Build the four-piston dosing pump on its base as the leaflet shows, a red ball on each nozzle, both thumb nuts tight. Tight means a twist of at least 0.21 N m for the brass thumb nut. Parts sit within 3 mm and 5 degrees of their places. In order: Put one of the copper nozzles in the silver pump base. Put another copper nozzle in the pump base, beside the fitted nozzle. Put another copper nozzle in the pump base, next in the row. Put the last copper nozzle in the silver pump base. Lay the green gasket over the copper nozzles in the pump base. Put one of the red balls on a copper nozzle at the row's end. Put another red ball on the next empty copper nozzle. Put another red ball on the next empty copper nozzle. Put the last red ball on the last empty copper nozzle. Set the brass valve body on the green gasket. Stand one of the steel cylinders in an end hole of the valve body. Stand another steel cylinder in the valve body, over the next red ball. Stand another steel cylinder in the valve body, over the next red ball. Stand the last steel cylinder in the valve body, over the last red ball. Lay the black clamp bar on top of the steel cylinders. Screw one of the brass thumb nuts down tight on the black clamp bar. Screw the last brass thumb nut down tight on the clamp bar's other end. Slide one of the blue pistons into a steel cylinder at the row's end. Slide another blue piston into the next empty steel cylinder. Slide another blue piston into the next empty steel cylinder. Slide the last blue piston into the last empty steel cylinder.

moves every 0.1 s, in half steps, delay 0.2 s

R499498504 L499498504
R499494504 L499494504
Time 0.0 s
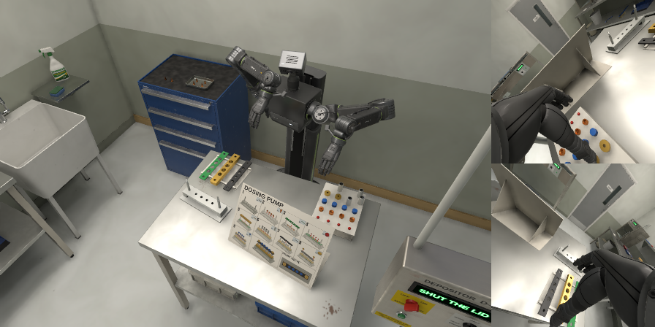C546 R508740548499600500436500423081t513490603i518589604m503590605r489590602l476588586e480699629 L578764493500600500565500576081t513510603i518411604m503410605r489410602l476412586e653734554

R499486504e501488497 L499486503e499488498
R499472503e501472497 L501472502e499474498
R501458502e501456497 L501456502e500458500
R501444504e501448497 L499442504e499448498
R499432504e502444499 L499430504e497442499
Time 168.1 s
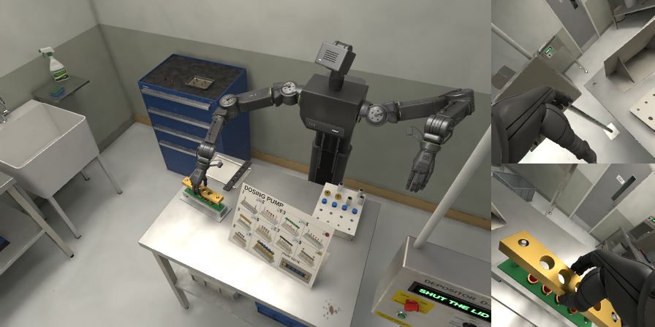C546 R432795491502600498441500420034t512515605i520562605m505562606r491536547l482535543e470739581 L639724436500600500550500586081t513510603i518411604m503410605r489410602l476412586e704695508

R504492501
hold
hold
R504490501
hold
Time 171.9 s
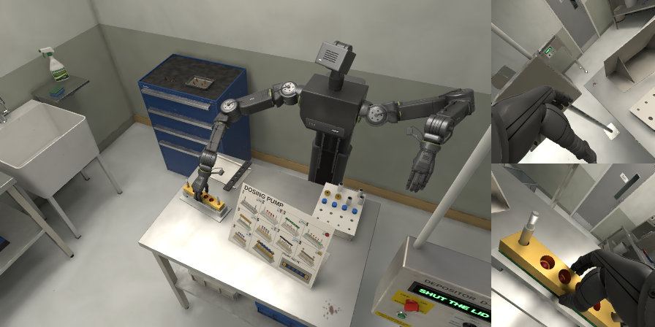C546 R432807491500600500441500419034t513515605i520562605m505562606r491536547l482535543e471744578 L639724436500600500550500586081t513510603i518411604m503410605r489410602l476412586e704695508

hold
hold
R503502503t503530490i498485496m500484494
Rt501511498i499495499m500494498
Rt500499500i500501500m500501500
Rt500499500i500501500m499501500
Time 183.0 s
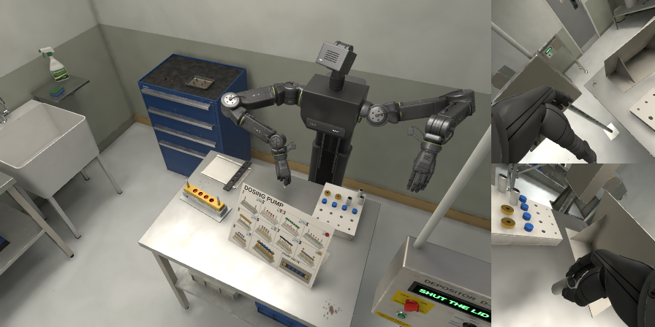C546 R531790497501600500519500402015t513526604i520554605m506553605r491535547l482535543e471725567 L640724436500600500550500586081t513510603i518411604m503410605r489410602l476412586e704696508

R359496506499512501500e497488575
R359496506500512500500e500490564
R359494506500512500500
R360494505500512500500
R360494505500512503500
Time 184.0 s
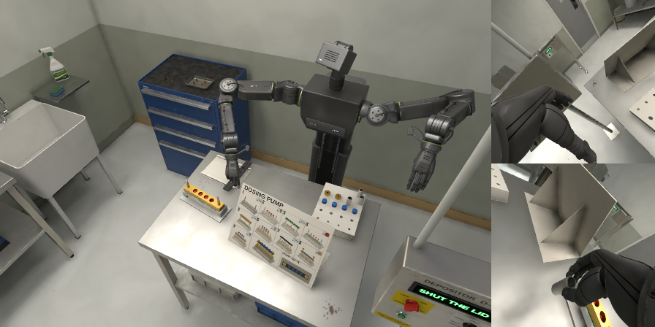C546 R472789498501600501503501400015t513526604i520554605m506553605r491535547l482535543e469722591 L640724436500600500550500586081t513510603i518411604m503410605r489410602l476412586e704696508

R360496505499512501500
R360496505500512503500
R367496506500512503500
R378500506500512503500
R402510504499510501500
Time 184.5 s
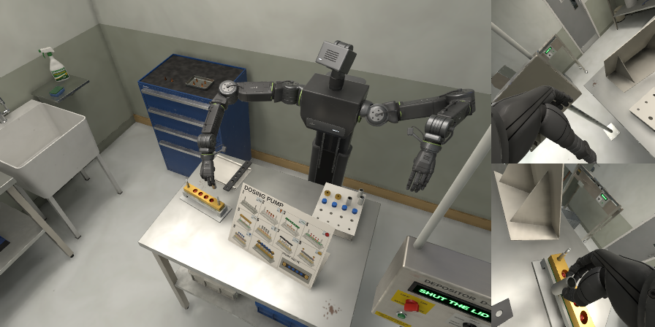C546 R446789498501600500495500400015t513526604i520554605m506553605r491535547l482535543e469724587 L640724436500600500550500586081t513510603i518411604m503410605r489410602l476412586e704695508

R426520502
R452524501500506503500
R472524501
Rt502514496m499493497r500501500
hold
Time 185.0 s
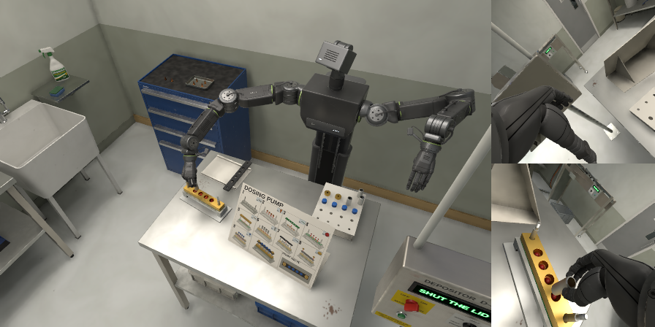C546 R423790499501600500488500401015t513526604i520554605m506553605r491535547l482535543e469729577 L640724436500600500550500586081t513510603i518411604m503410605r489410602l476412586e704695508

R501502501500500500500
hold
R501498501
hold
hold
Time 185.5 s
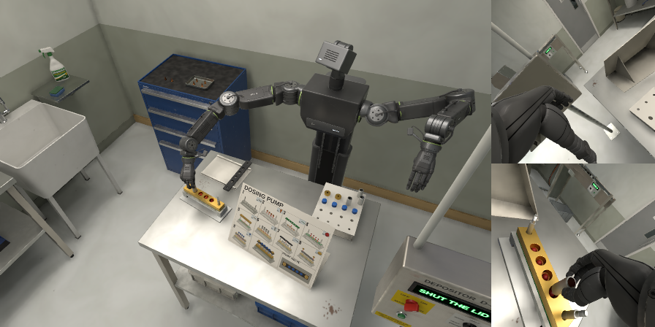C546 R421793499500600500487500401015t513526604i520554605m505553605r491536547l482535543e469730575 L640724436500600500550500586081t513510603i518411604m503410605r489410602l476412586e704695508

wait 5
R504498501
hold
hold
hold
R503498506500500503500
R506500508500500506500t500514495
R506502508500500506500
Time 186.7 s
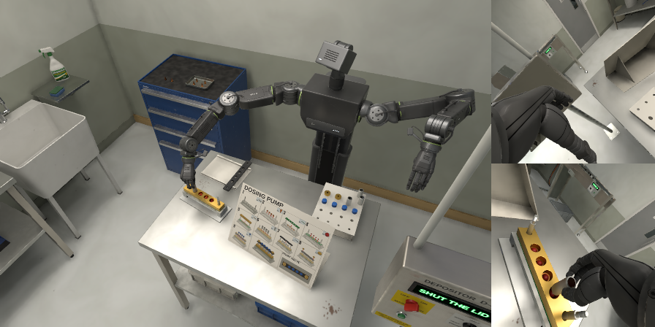C546 R421793499500600500487500401015t513526604i520554605m505553605r491536547l482535543e469730575 L640724436500600500550500586081t513510603i518411604m503410605r489410602l476412586e704695508

R504506507
R503508506500500503500
R503508503
R501508501
R501510501
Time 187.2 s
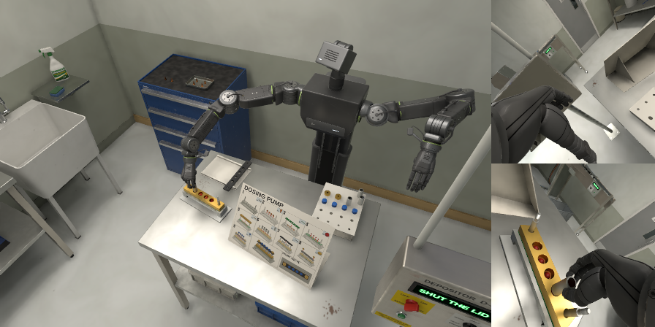C546 R421794500498600500487500401015t512526604i520554605m505553605r491536547l482535543e469730577 L640724436500600500550500586081t513510603i518411604m503410605r489410602l476412586e704695508

hold
hold
hold
hold
R501504501
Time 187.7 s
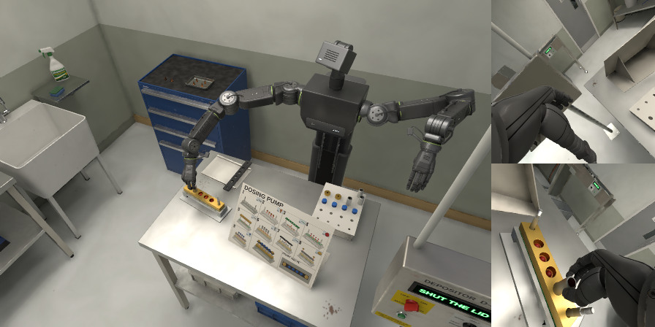C546 R421796500497600500487500401015t512526604i520554605m505553605r491536547l482535543e469731577 L640724436500600500550500586081t513510603i518411604m503410605r489410602l476412586e704695508

R501508501
R501510501
R501508501t501511497i499495499m500495498
Rt500504499i500498499m500498499e500496492
Rt500499500i500501500m500501500
Rt500499500i500501500m500501500
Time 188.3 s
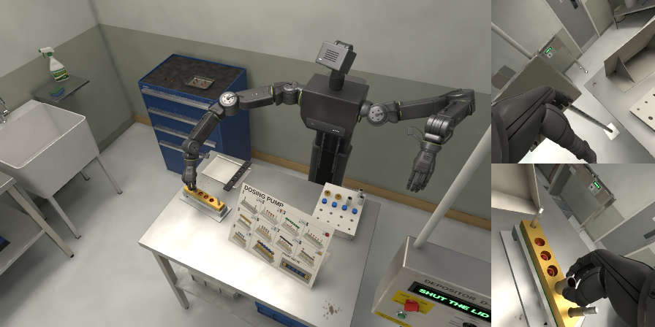C546 R421798500497600500487500401015t512526604i520554605m505553605r491536547l482535543e469732577 L640724436500600500550500586081t513510603i518411604m503410605r489410602l476412586e704695508

R503500503t500498500i500502500m500502500
Rt500498500i500503500m500502500
Rt500494500i500506500m500506500r500499501l500500501
Rt500494500i500505500m500506500r500499504l501498502
Rr500499503l500498504
Rr500499506l500499503
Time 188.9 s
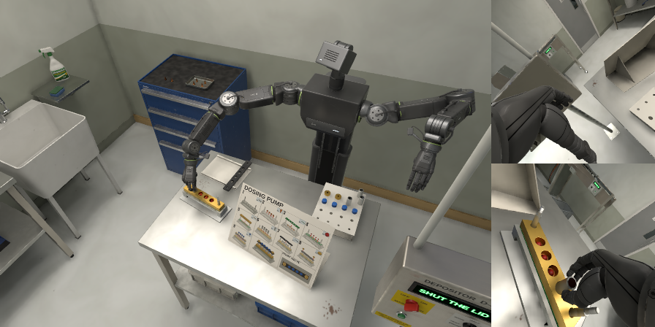C546 R422798500497600500487500401023t512522604i520558605m505557605r491536547l482535543e469731576 L640724436500600500550500586081t513510603i518411604m503410605r489410602l476412586e704695508

Rl500500502
Rr500499504l500500501
Rr500500502l500500501
Rl500500501
R501496501l501500501
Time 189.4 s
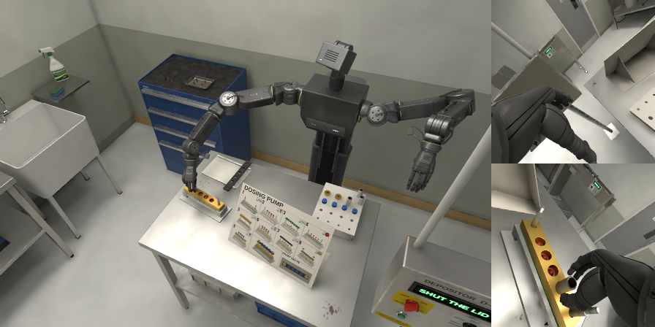C546 R422798500497600500487500401031t512517604i520561605m505561605r492534554l482533547e469731576 L640724436500600500550500586081t513510603i518411604m503410605r489410602l476412586e704695508

R501488501l501500501
R504480501l500500501
R513468501l500500502
R527462498500498500500
R559468493500496500500
R590480489500492500500
